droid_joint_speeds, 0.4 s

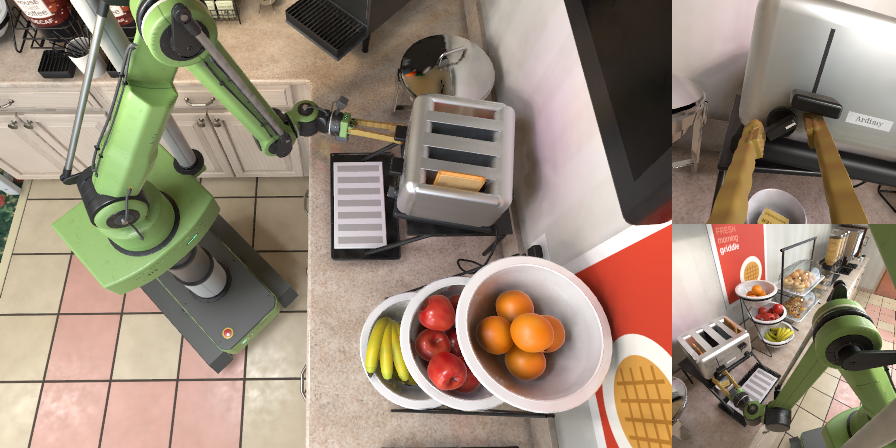R joints -73 37 164 -90 39 64, 412 645 1163, 83 56 -1, 51 -75 43, 40. Torso joints 383. Camera 757 53 2175, -26 26 -93, 71 70 0

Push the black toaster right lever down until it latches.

[-0.03, -0.01, 0.03, 0.00, 0.03, 0.00, 0.58, 0.000]
